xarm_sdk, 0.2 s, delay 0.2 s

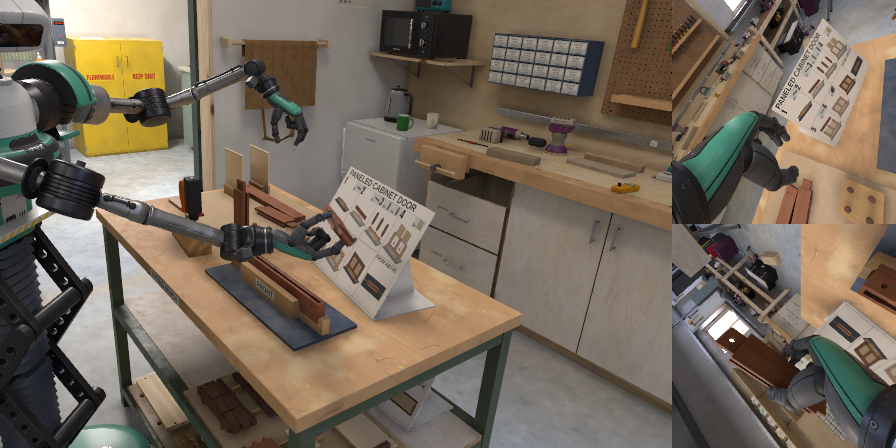R 749 29 272, 72 28 64, 65 7 -76, 43, tips 20 24 125, 26 82 126, 4 81 125, -10 40 66, -21 39 60. L 544 498 337, -1 0 -100, -100 0 1, 40, tips 15 -19 124, 23 -75 125, 6 -74 125, -10 -40 66, -22 -39 60. Base. Camera 874 -1052 700, -10 93 -37, 99 13 6
right.set_servo_cartesian([749.0, 29.4, 272.1, -50.1, -7.7, -75.1])
right.set_gripper_position(379)
right.move_thumb(19.9, 23.8, 124.9)
right.move_index(26.2, 81.9, 126.1)
right.move_middle(3.5, 81.1, 125.2)
right.move_ring(-10.0, 40.3, 66.3)
right.move_little(-21.4, 39.0, 59.9)
left.set_servo_cartesian([544.0, 497.8, 336.9, 179.4, 0.1, -89.8])
left.set_gripper_position(353)
left.move_thumb(15.5, -19.4, 124.1)
left.move_index(23.4, -74.5, 125.1)
left.move_middle(6.2, -74.2, 125.0)
left.move_ring(-9.7, -40.4, 66.4)
left.move_little(-21.5, -38.9, 59.7)
base.move(0.0, 0.0, 0.0)

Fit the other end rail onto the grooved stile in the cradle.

right.set_servo_cartesian([741.8, 30.2, 264.3, -50.1, -25.2, -76.9])
right.set_gripper_position(249)
right.move_thumb(21.4, 58.8, 111.9)
right.move_index(24.7, 63.0, 123.3)
right.move_middle(3.7, 64.0, 120.1)
right.move_ring(-10.0, 40.4, 65.9)
right.move_little(-21.2, 39.0, 60.2)
left.set_servo_cartesian([543.7, 497.7, 337.0, 179.4, 0.2, -89.8])
left.set_gripper_position(358)
left.move_thumb(15.3, -19.3, 124.0)
left.move_index(23.5, -74.7, 125.3)
left.move_middle(6.3, -74.1, 125.0)
left.move_ring(-9.7, -40.4, 65.3)
left.move_little(-20.5, -38.9, 59.7)
